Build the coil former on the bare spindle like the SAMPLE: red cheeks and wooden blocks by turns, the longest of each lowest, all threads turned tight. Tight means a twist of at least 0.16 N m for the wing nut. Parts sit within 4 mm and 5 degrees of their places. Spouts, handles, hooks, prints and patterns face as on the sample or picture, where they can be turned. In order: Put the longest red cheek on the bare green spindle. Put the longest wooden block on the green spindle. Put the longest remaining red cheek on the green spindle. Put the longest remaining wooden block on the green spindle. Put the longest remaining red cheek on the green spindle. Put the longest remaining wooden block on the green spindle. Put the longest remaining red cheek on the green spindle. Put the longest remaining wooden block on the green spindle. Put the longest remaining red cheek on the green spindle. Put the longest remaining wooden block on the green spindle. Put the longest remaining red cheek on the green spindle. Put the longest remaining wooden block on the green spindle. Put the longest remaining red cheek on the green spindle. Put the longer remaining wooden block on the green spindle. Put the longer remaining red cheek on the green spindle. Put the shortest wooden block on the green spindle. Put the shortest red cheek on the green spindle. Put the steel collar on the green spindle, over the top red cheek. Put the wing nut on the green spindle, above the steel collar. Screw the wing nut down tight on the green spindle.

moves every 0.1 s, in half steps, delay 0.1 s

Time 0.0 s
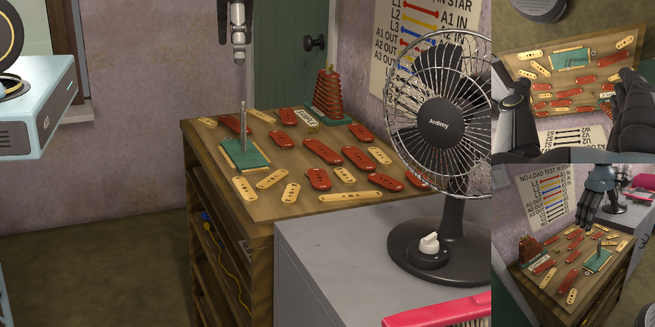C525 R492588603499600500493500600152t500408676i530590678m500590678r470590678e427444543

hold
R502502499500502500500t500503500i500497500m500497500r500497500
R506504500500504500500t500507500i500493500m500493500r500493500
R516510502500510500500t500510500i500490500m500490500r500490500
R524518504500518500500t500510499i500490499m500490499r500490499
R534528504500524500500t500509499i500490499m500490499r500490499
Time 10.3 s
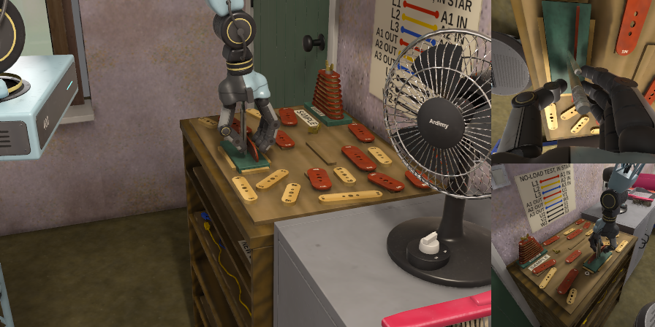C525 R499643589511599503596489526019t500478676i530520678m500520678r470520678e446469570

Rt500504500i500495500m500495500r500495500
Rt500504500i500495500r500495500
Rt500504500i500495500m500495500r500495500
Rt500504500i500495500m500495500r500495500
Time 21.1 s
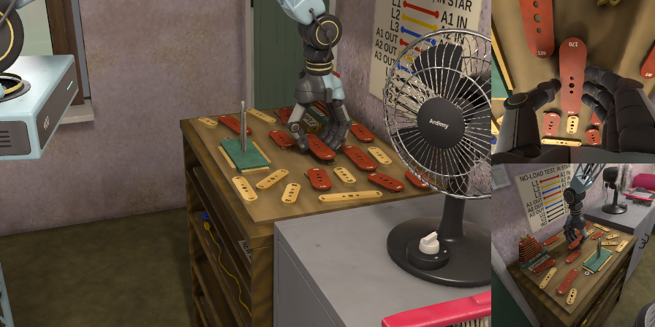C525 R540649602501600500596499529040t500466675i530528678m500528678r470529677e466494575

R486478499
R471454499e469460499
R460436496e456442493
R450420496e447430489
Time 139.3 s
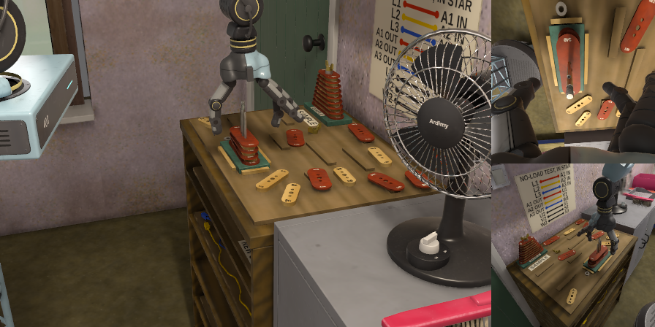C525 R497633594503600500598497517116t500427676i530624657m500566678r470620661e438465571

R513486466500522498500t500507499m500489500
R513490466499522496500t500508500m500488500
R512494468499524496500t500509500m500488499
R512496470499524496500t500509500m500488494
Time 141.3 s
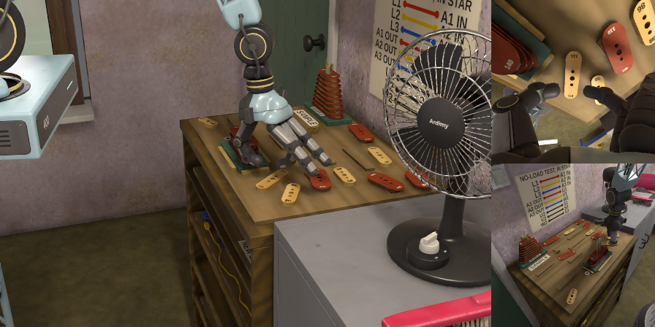C525 R510648563511599492582486445038t500466658i530624658m500527660r470624657e449475574

R501512494500504500500
R501506496t500502500
hold
Rt500501500
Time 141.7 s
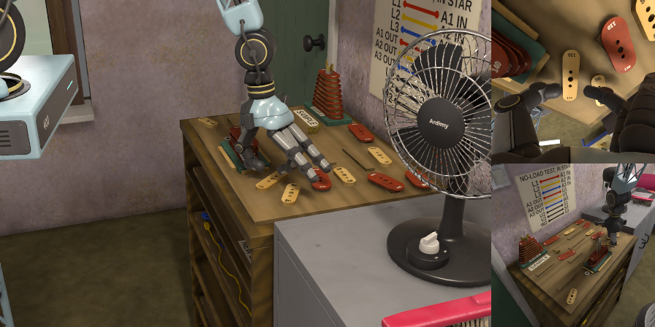C525 R510650562511599492581486443036t500469658i530624658m500528660r470625657e452477574

hold
R500500500
R500508500500502500500
R500518500
R500526500
R502526500
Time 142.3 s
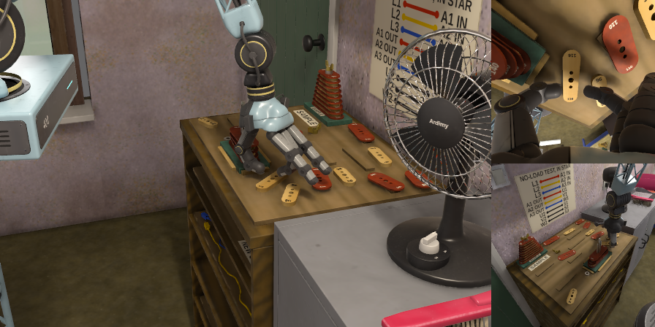C525 R510652562511599491581486442036t500469658i530624658m500528660r470625656e453479575

R500522500
R500514500
R500506500
hold
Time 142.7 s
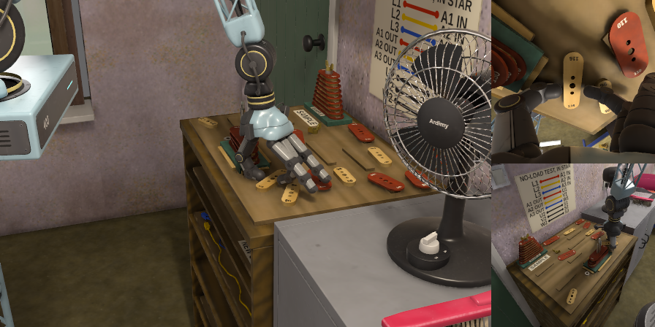C525 R510657562511599491581486442035t500469657i530624658m500528660r470625656e456482575

hold
Rt500501501m500498500
Rt500505501m500495500
Rt500508501m500492500
Rt500511500m500490500
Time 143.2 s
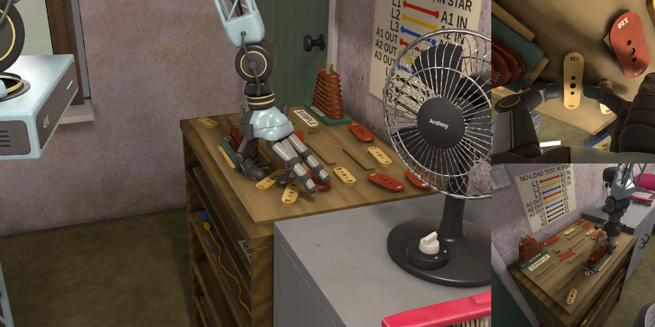C525 R510657562511599492581487442033t500470658i530624658m500526660r470625656e456482574

Rm500495500
Rt500498499i500501499m500498498r500499501
Rt500499498i500497502m500495497r500496504
Ri500493506m500495497r500493506
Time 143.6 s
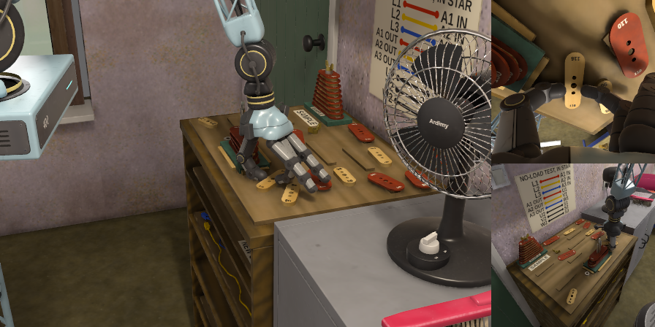C525 R510656563511599492581486442024t500476659i530623658m500523661r470625657e456481574

Rt500502499i500492506m500494499r500492506
Ri500495504m500495499r500492506
Ri500497502r500492506
Ri500499500r500492505
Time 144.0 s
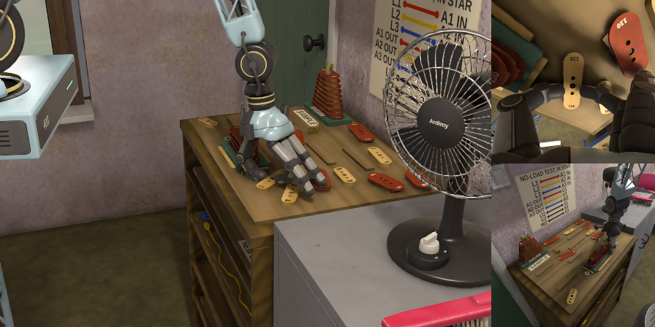C525 R510657562511599492580486442024t500474657i530612668m500521659r470615664e456482575

Ri500499500r500492505
R500500498i500496502r500492505
R500490498i500493504r500494504
R498474500500498500500i500493504r500494504
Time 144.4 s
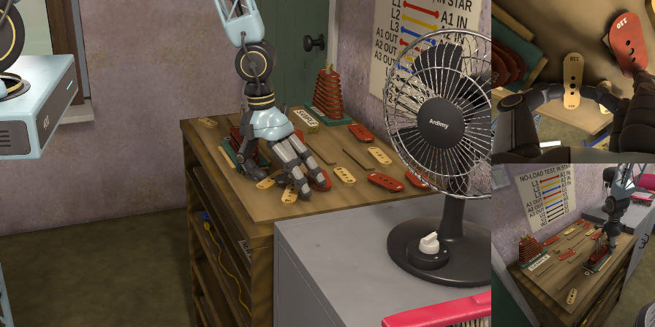C525 R510656562511599491581486442024t500474658i530609669m500521660r470606670e456481574

R496448509500494500500t500503499i500493504r500495503
R491426518500486500500
R485410533500476500500
R479404542500466500500
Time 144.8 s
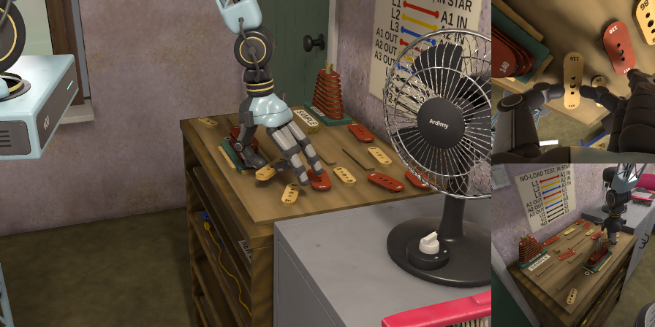C525 R509647564512599492583486446024t500474658i530602673m500521660r470601674e449475574

R480402548500462500500e414436489
R477404552498460500500e417442485
R477412552498460501500e427448480
R479422550498462501500e440454475
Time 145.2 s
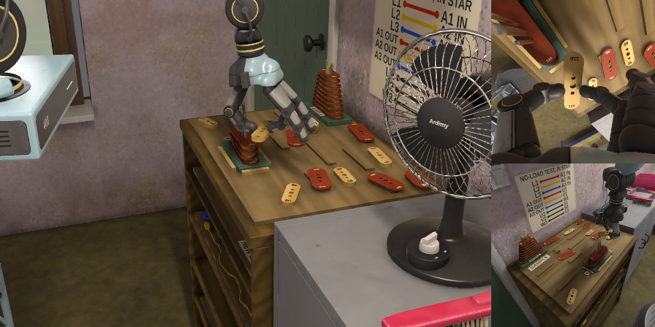C525 R505625575514599496595485473024t500474658i530601673m500521660r470600674e429459569

R480440548500462502500e456466477
R479458552500460500500
R479478552500460500500
R479494552500462500500
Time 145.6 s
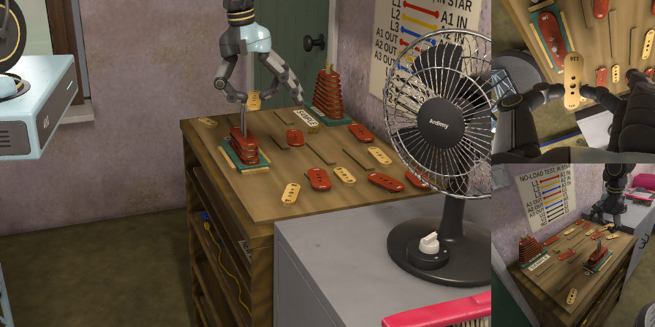C525 R501614584514599499599486497024t500474658i530601673m500521660r470600674e423454566

R480512548500464502500
R483522543500466500500
R488524532500474500500
R491520520502484500500
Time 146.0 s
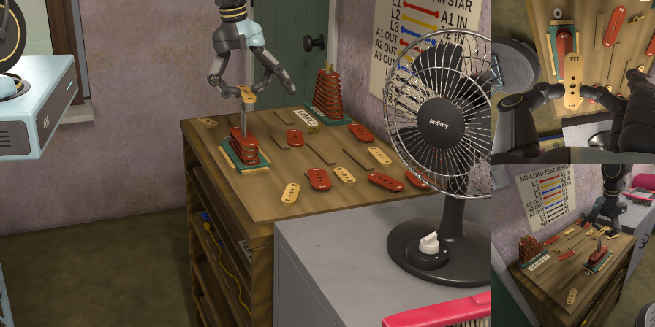C525 R496616595514599502596486525024t500474658i530601673m500521660r470600674e424454566

hold
hold
hold
hold
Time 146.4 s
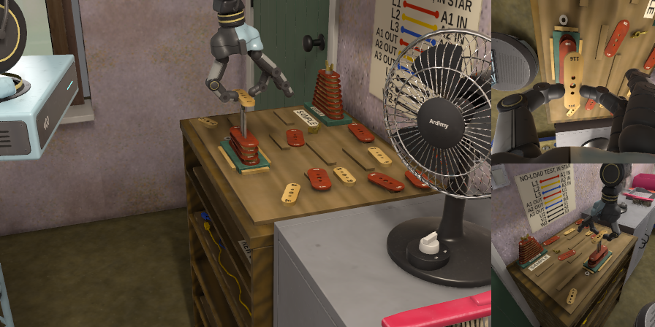C525 R496618597513599504595486530024t500474658i530601673m500521660r470600674e425455566

R500502500501500496500
R498504500504500493500
R496508499
R500510498
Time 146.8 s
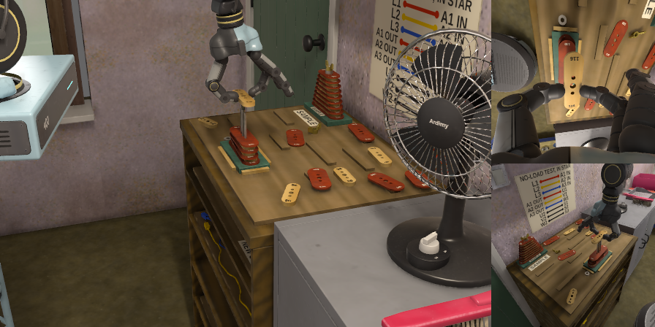C525 R495619597516599505594484529024t500474658i530601673m500521660r470600674e425455566

R502512500
R500512500
R498512500
R500512498
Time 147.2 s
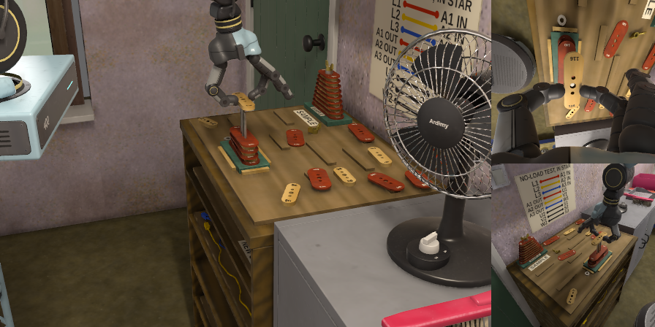C525 R495621597516598505594483529024t500474658i530601673m500521660r470600674e426456566

R500512500
R500512500
R500510500500500498500
R500510500
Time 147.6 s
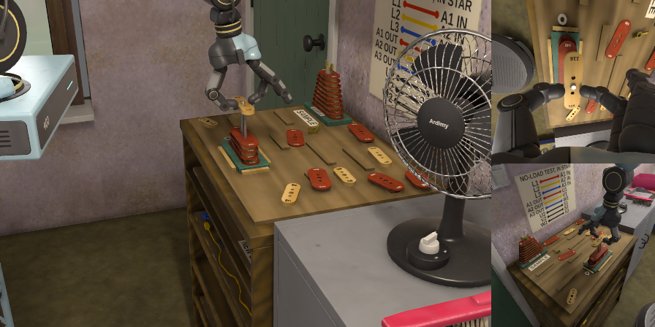C525 R495624597516598505594483529024t500474658i530601673m500521660r470600674e428457567

R500510500
hold
hold
hold
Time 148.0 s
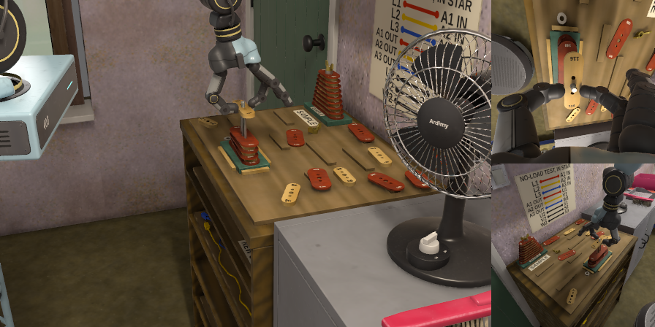C525 R495625597517598506594482529024t500474658i530601673m500521660r470600674e429458568

R498510500
R500522500
R500544498
R500556498
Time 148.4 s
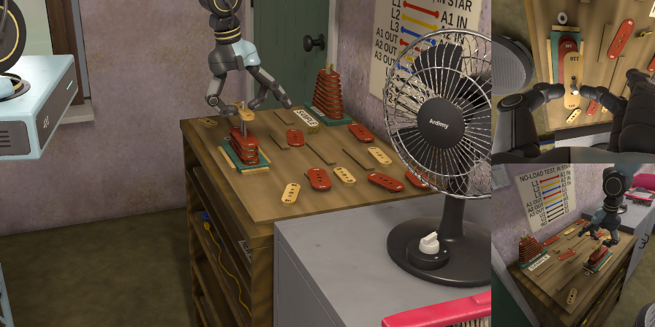C525 R495628597517598505594482529024t500474658i530601673m500521660r470600674e430459569

R500560500
R500550500
R500536500
R500520498i500499500
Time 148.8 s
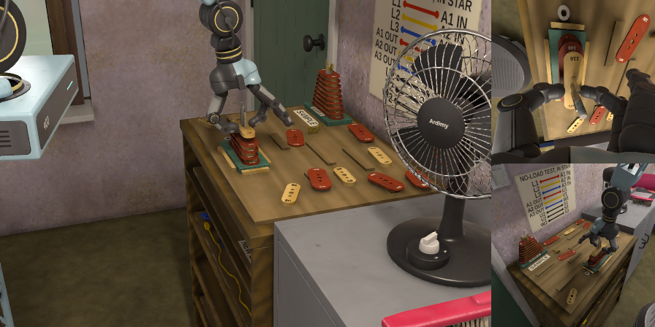C525 R495640597517598505594482529024t500474658i530601673m500521660r470600674e439467573

R500508500t500501500m500499500
Rt500499500i500501500m500501500
Ri500501500
Rt500498500m500501500
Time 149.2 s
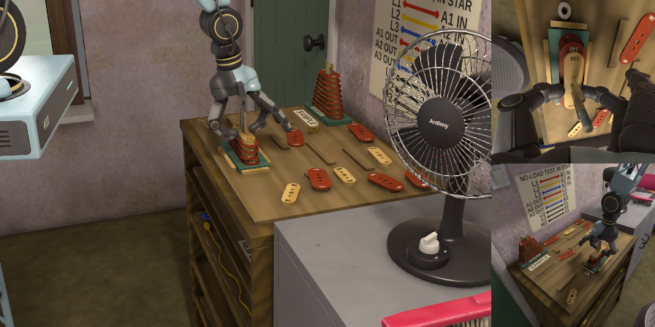C525 R495642597517598506594482529025t500473658i530602673m500522660r470600674e440468573

Rt500498500m500502500
Rt500496500m500504500
Rt500496500i500507496m500506500r500508495
Rt500497500i500515490r500516490
Ri500516489r500518488
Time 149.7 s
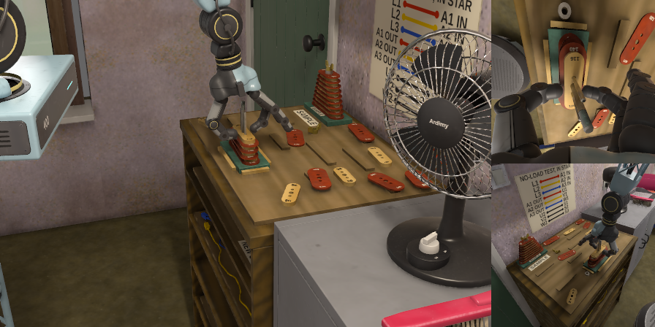C525 R495642597517598506594482529034t500470657i530608670m500527660r470607670e440468573

Ri500515489r500515489
Ri500510492r500510492
Ri500506495
R500496500i500503497r500504497
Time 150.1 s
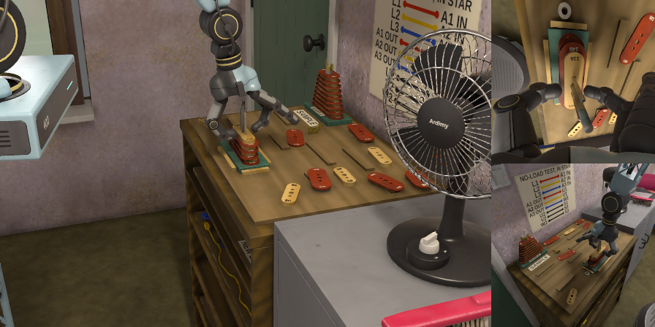C525 R495642597517598506594482529036t500469657i530622659m500528660r470622659e440468573

R500490500
R500480498i500501499
R500476498
R500478500
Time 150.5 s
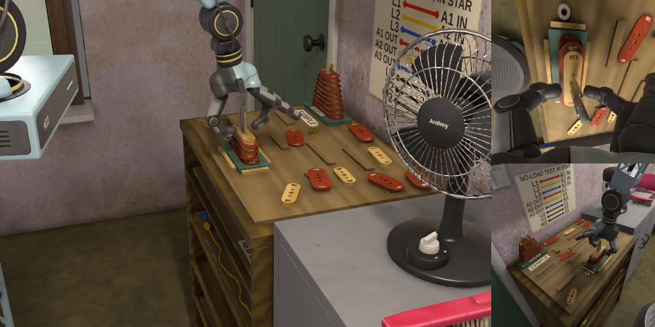C525 R495638597517598506594482529036t500469657i530624657m500528660r470625657e438465572

R500484500
hold
hold
hold
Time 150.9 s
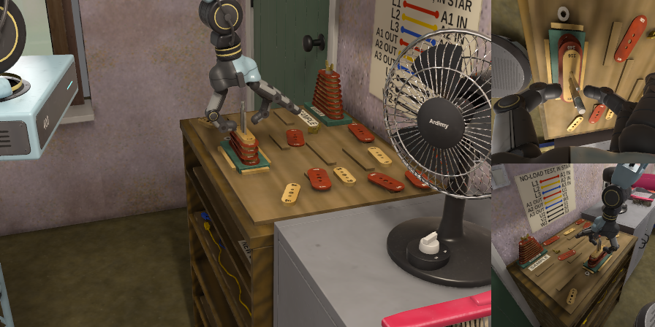C525 R495636597517598506594482529036t500469657i530624657m500528660r470625657e436464571

hold
Rt500498503i500499501m500503502r500498501
Rt500487513i500491508m500516512r500491508
Rt500465521i500479515m500538519r500479515
Rt500451516i500471518m500547515r500472517
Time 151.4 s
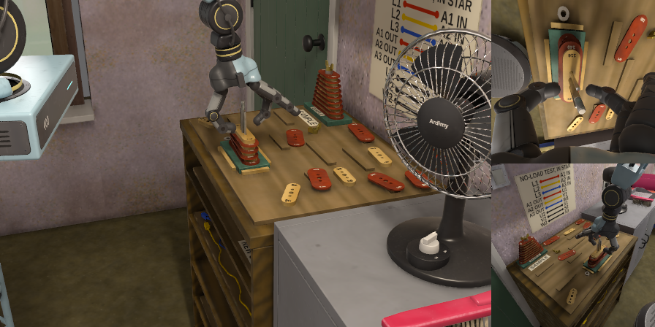C525 R495636597517598506594482529066t500456670i530616664m500545673r470617664e436464571

Rt500456507i500475514m500540506r500478513
Rr500489505
Rt500484497i500493503m500512499r500494502
Rt500492498m500508499
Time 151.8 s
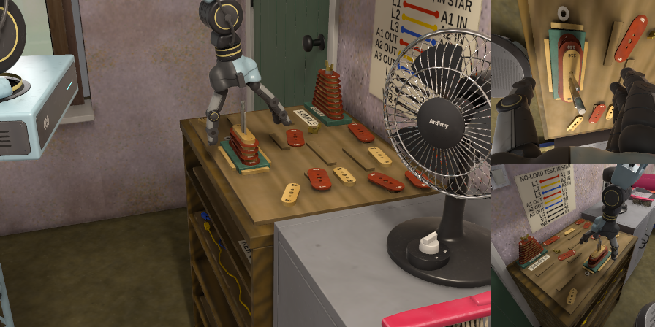C525 R495636597517598506594482529147t500414678i530592677m500584679r470595677e436464571

Rm500505499
R500494500t500502499i500496500m500496499r500495500
R500482500t500507500i500493500m500491500r500492500
R502464507500500502500t500510500i500491500m500489500r500490500
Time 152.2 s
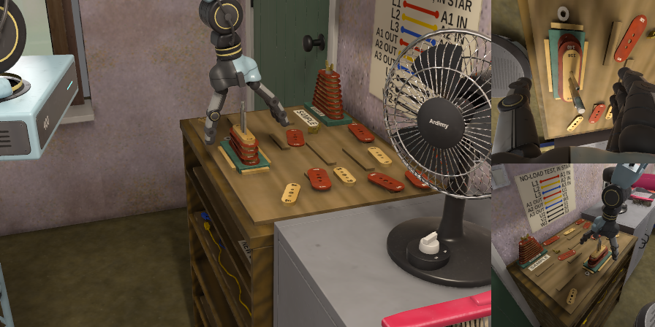C525 R495636597517598506594482529152t500410676i530588678m500586679r470588678e436464571

R508444516t500510500i500490500m500495500r500490500
R521430532500500502500i500496500m500496500r500495500
R533424548499500504500t500500499i500496500m500497500r500496500
R547434559t500499499e475502518
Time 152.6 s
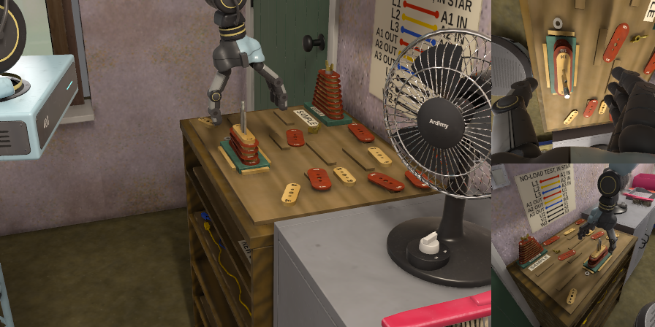C525 R498624601516599505594483529134t500421677i530578679m500578679r470577678e430459569

R559450568497500505500t500501499
R568474573497500505500t500501501r500499500
R580496569499500506500t500510503i500495501m500495501r500494501
R584520560499500506500t500501500i500501500m500501500r500501500
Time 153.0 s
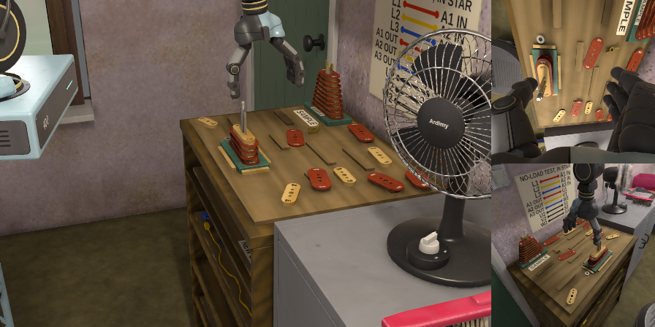C525 R510615616512599503595488529132t500421676i530576679m500576679r470575678e428462575

R586536552499500506500t500507500i500497500m500498500r500497500
R586548544499500504500t500497498i500502499m500502499r500502499
R588556534501500504500t500502500i500499500m500499500r500499500
R589558524501500504500t500497499i500502499m500501499r500502499
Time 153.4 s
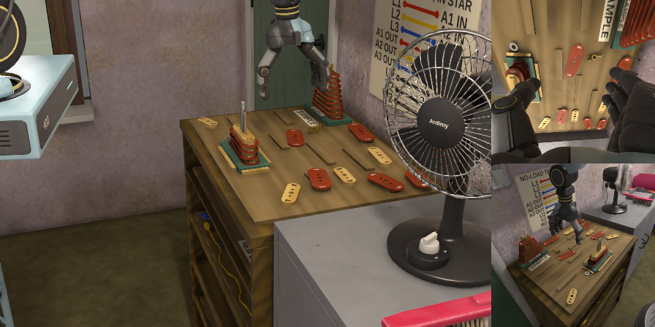C525 R528623626507600501595493529127t500425677i530574678m500574679r470574678e441477583

R591560517501500504500r500502500
R590562512
R589562506500500502500m500501500e568598507
R585560499499500504500t500499500e562596501
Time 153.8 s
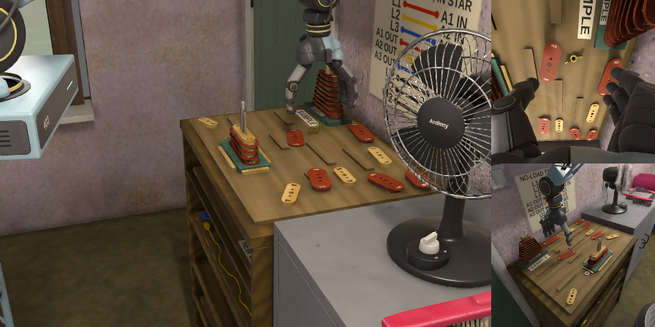C525 R546635630504600501595496530128t500423676i530575678m500575678r470576678e457496586

R575554496
R559542494502500500500
R538526495502500500500
R521514497
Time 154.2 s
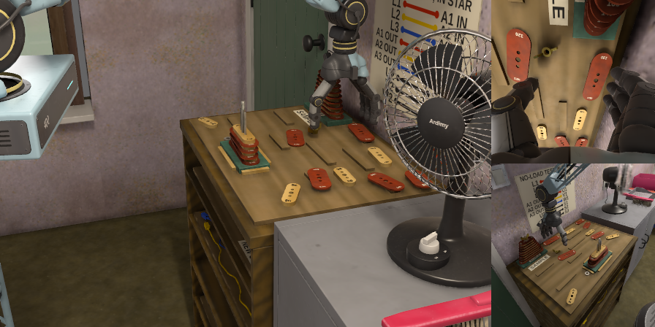C525 R560645629501600500596499530130t500422676i530575678m500576678r470576678e469515585

R509506498
hold
hold
hold
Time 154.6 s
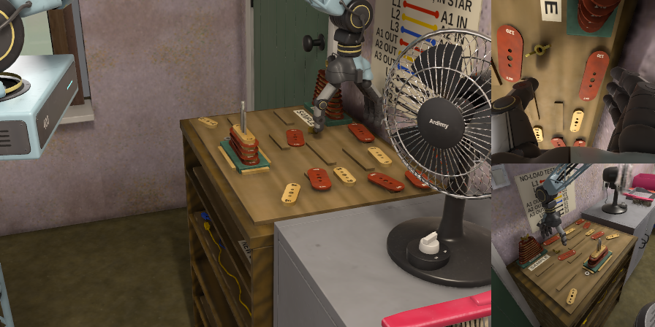C525 R562646629501600500596499530130t500422676i530575678m500576678r470576678e471518584

R504504501
R510508502
R512516501
R510522502
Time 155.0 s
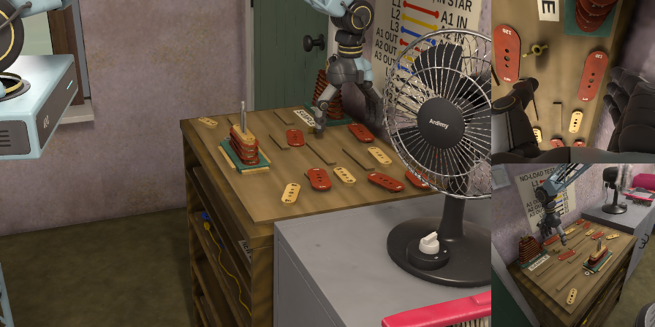C525 R563648629501600500596499529130t500422676i530575678m500576678r470576678e472520584

R504524501
R502520500
R500516500
R500510500
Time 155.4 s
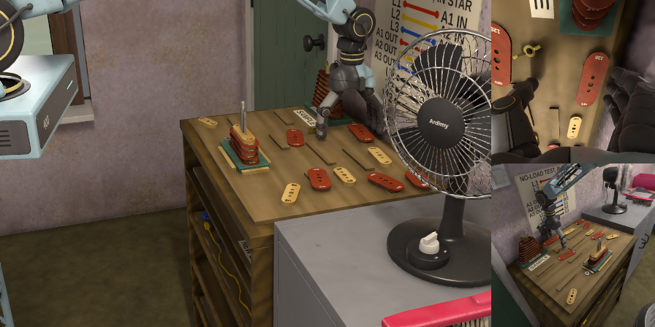C525 R564652629501600500596499530130t500422676i530575678m500576678r470576678e474523584

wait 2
Rt500503500i500497500m500497500r500497500
Rt500504500m500498500r500498500
Rt500512502i500493501m500494501r500494501
Rt500501500i500499500m500498500r500498500
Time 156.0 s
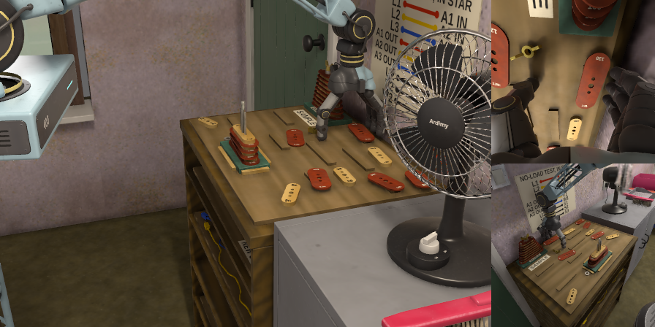C525 R564653629501600500596499530127t500424676i530574678m500574678r470574678e474524584

Rt500505501i500496501m500496501r500497501
Rt500511501i500493501m500493501r500494501
R502500500t500521501i500488501m500489501r500489501
Rt500527500i500485501m500486501r500485501
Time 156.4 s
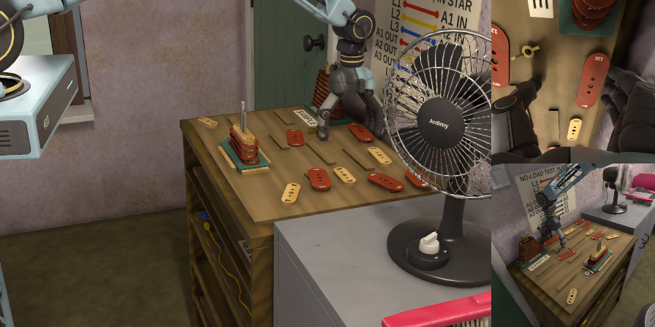C525 R564653629501600500596499530116t500430677i530569679m500569679r470570679e474524584

Rt500520499i500490500m500489500r500489500
Rt500485498i500509499m500508499r500508499
Rt500475497
Rt500471497
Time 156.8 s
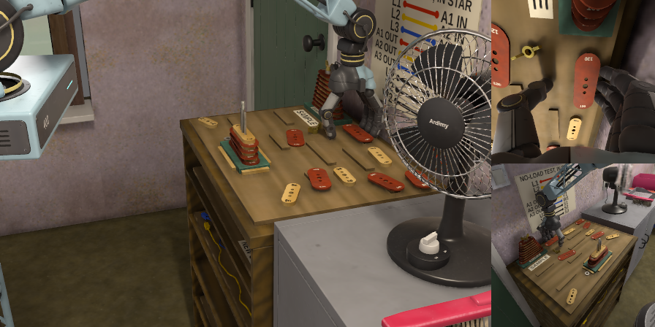C525 R564652630501600500596499530087t500448677i530558679m500558679r470559680e474525584

Rt500488498r500504499
Rt500499500
Rt500505501
hold
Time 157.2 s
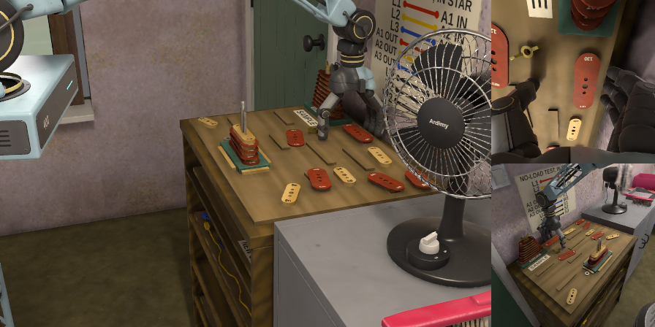C525 R564653630501600500596499530118t500427676i530569678m500569679r470569678e474525584

Rt500506501i500497500m500498500r500497500
R502500499i500499500m500499500r500499500
Rt500514501i500494501m500494501r500494501
Rt500501500i500498500m500499500r500498500
R500500500t500505500i500496500m500498500r500497500
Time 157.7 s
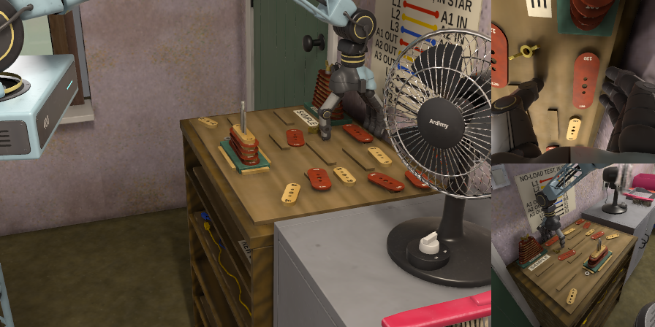C525 R564653629501600500596499530108t500434677i530565679m500566679r470566679e474525584

Rt500514500i500492500m500493500r500492500
Rt500520499i500489500m500489500r500489500
R502500500t500528498i500485500m500485500r500485500
Rt500519498m500488500r500489500
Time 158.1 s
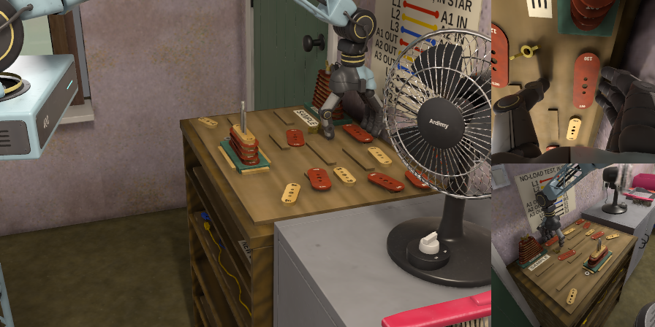C525 R564653630501600500596499530087t500447676i530556678m500558679r470557679e474525584

R504500501t500487499i500505499m500504499r500505499
R504500501t500482500i500506499m500505499r500505499
R506500501t500486501i500505500m500504500
Rt500496500
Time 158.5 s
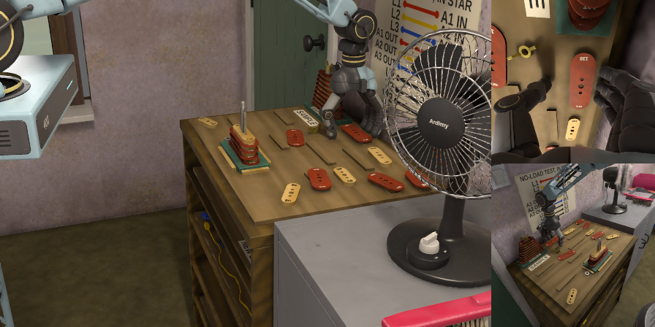C525 R565653630501600500596499530088t500444676i530555678m500556678r470556678e474526584

R504498501t500501500i500499500m500498500r500498500
R504498499t500504500i500496500m500497500r500496501
R506500500t500505500i500495500m500496500r500494501
R506502500t500505500i500495500m500495500r500495500
